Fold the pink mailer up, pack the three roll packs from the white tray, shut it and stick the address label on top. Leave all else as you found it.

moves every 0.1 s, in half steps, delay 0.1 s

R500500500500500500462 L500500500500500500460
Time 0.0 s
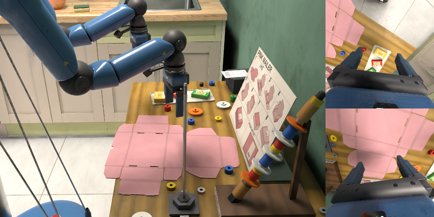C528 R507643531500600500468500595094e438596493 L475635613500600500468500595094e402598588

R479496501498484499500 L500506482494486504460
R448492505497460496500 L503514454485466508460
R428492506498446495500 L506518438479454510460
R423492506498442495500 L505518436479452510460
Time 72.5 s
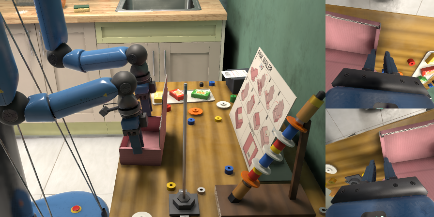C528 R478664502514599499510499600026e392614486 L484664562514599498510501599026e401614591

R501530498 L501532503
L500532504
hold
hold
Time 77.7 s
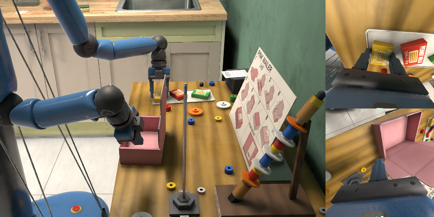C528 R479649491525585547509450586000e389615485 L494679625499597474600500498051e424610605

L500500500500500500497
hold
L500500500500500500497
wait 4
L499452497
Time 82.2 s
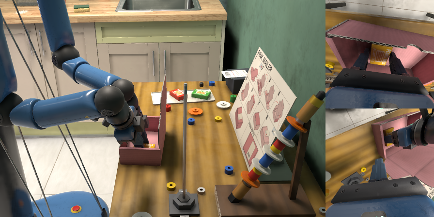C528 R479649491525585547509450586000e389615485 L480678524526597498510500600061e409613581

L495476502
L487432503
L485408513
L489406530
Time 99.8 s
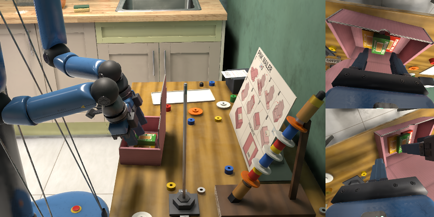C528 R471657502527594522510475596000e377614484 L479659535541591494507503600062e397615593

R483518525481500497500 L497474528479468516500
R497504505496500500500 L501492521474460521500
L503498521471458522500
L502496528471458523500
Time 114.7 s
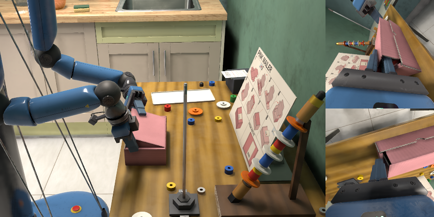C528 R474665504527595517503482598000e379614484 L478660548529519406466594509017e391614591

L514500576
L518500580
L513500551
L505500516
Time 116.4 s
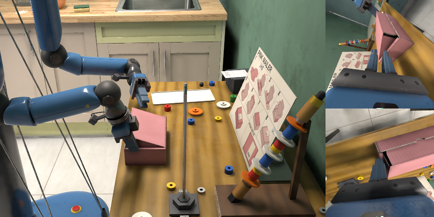C528 R474665504526595517503482598000e379614484 L480653566525532409481594528017e393615591

L497462479544518475500
L500478451545512482500
L502492425543506490500
L503502408540502495500
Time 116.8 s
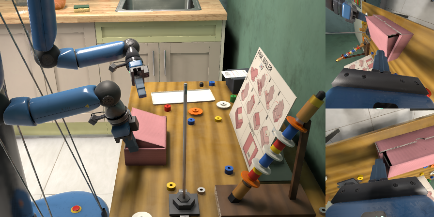C528 R474665504527595517503482598000e379614484 L479646559522558422501580560000e387614591

L501510409537502498500
L498516423531500500500
L492530454518498500500
L487542482
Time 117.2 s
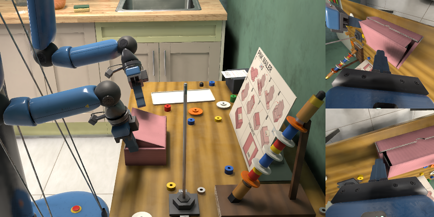C528 R474665504527595517503482598000e379614484 L479648541523576439502562578000e388614595

L483548498
L484546501
L491540500
L493536501
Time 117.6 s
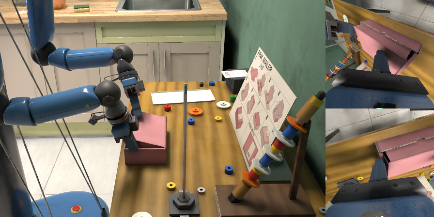C528 R474665504527595517503482598000e379614484 L475657541524576439502562578000e384614596

L496534500
L496532500
L497522501
L498510499
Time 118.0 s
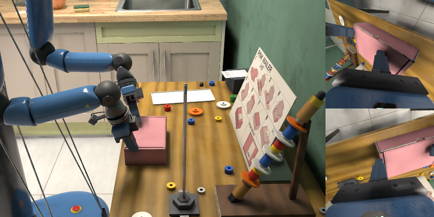C528 R474665504526595517503482598000e379614484 L475664541524576439502562578000e384614596

hold
hold
R500474491 L504460509
R499436479 L509420522499500502528
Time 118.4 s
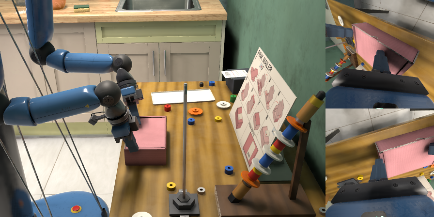C528 R474663503526595517503482598000e380615484 L475661541523576439502562578000e384614596

R499424453504502497500 L520422541493490501500
R495438421508504497500 L530448562485480504500
R491452402512504499500 L541462588480472504500
R493460394511504501500 L551466608479468503500
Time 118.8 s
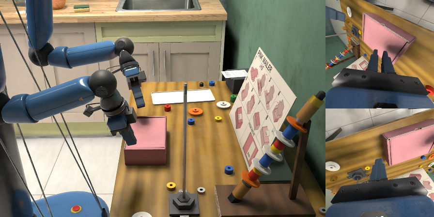C528 R473649488528594521505476597000e380615486 L481648555530571436491569572028e384614592

R495464388511504501500 L557468620478468505500
R496464386510504498500 L558468621478468505500
R495464388510504498500 L558466621477466502500
R494464396509504500500 L556466622477466502500
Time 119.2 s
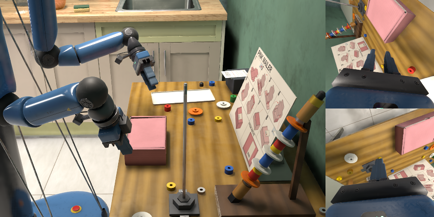C528 R472641464529591529507468594000e389615484 L493640581545560433474580554028e393615590

R495478435506504501500 L555466623478466505500
R498492477502502501500 L555466623478466505500
L557466624478466505500
L556466626476466504500
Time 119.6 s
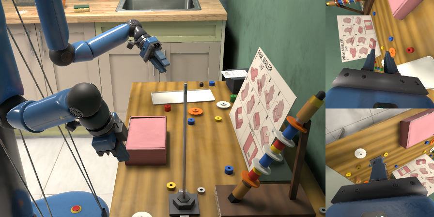C528 R471638456529591531509465593000e394614481 L504633607559550437460586531028e405614598

R500500500 L556466626476466504500
L555466623479466503500
L555466623479466503500
L555466623478466505500
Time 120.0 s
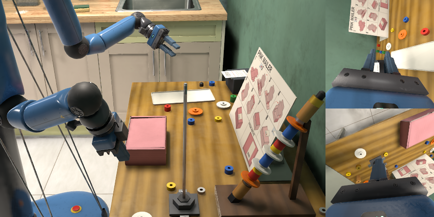C528 R471638456529591531509466593000e394614481 L516625635573541445454589504028e417611611

L554466625478466505500
L549470616479468503500
L531482572488480501500
L511492523497492501500
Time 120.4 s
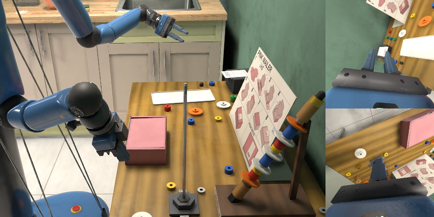C528 R472638456529591531509466594000e394614481 L525619658583535456454587482028e425605623

L500498500500498500500
hold
L501500498
hold
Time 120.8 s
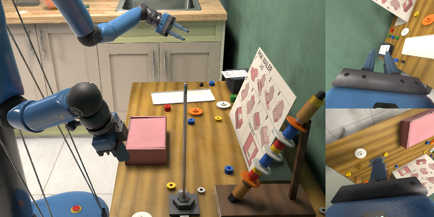C528 R471638456529591531509466593000e394614481 L525619658583535457454587482028e425605623

B499505496
B498514489
B497525480
B496534474
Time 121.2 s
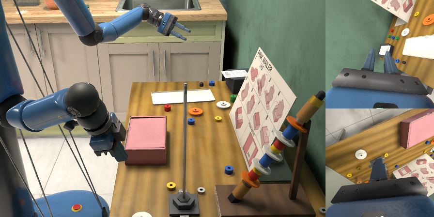C528 R468638457530591530512465593000e392614485 L529619657582535454453587483028e427605627

B496541469
B495546465
B495549462
B495549462
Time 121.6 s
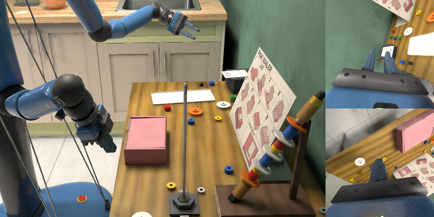C528 R460638469533591526521466591000e386614504 L541619662576535446452587488028e436605641

B496547463
B496542467
B496536472
B497528478
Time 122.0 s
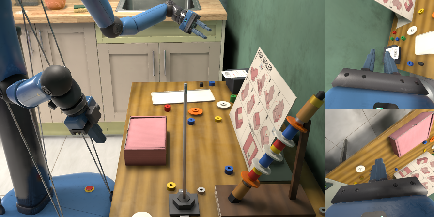C528 R452638479535591523531466589000e382614521 L553620663570535438451587493028e446605653

B498519484
B499509492
hold
hold
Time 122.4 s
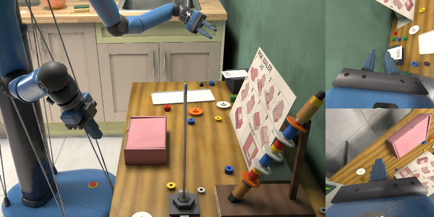C528 R450638482536591522533466588000e382614526 L556619663568535436450587494028e450605656

hold
hold
hold
hold
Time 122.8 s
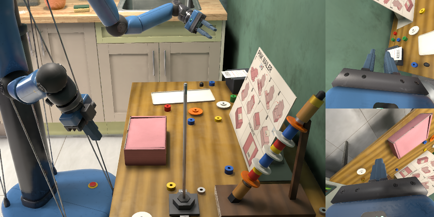C528 R450638482536591522533466588000e382614526 L556619662569535436450587495028e449605656

hold
hold
hold
R500506500e500506500 L500506500e500506500
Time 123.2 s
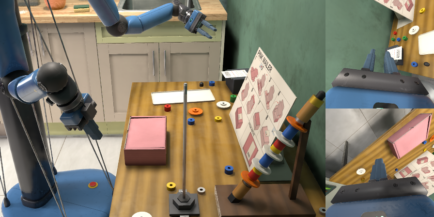C528 R450638482536591522533466588000e382614526 L556619662569535436450587495028e449605656

R500520500e500522500 L500522500e500522500
R499536502e500536500 L500536500e500536500
R500544500e499542502 L500544500e500542500
R500544500e499542502 L500544500e500542500
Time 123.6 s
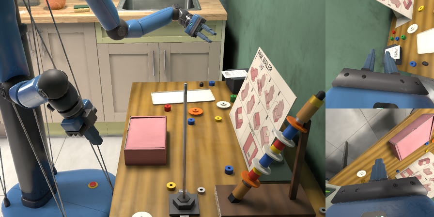C528 R450645482536591522533466588000e382621527 L556627662568535436450587495028e449612656

R500538500e501542498 L500536500e500542500
R500522500e502528496 L500520500e500528500
hold
hold
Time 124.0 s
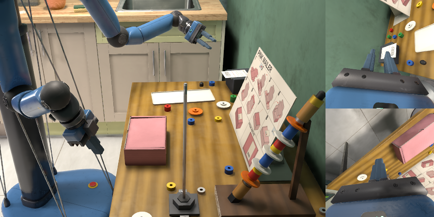C528 R450650482536591522533466588000e382627526 L556632662569535436450587494028e449618656

hold
hold
hold
L508548497
L517594493
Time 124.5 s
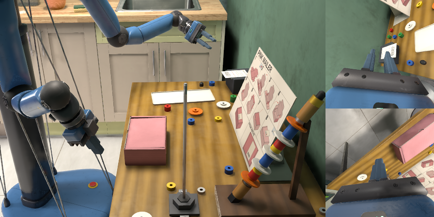C528 R450651482536591522533466588000e382627526 L556633662569535436451587495028e450617656

L521608490
L523600489
L531576478
L538552465
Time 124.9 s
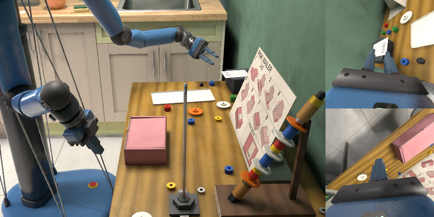C528 R450651482536591522533466588000e382627526 L561655660568535436451587494028e456614657

L536532464
L530518470502498501482
L517506484
L504498496500500500472
